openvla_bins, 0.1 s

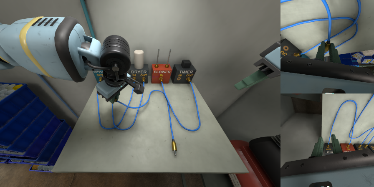R 326 -28 292, -9 49 87, -95 22 -22, 25. L -111 22 395, -25 55 80, -56 59 -58, 14. Base. Head 0 45. Camera 379, 0 -70 -71

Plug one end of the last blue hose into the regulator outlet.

128 128 128 128 128 128 57 128 118 138 129 146 146 1 128 128 128 128 128
